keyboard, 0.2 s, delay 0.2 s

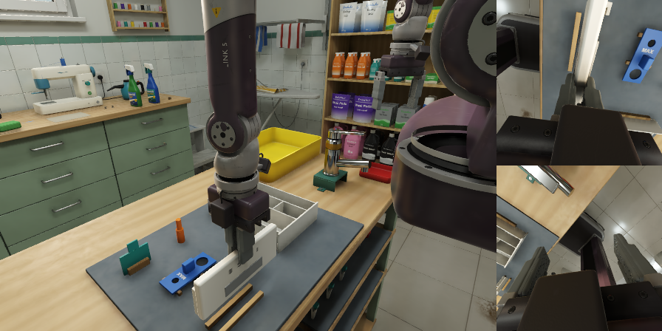R 390 166 770, -1 100 1, 99 1 15, 94. L -23 338 399, 0 100 0, -75 0 66, 14. Base. Camera 473, -1 40 92, 100 3 0

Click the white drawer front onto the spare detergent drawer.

L> d25 r4 w36 x14
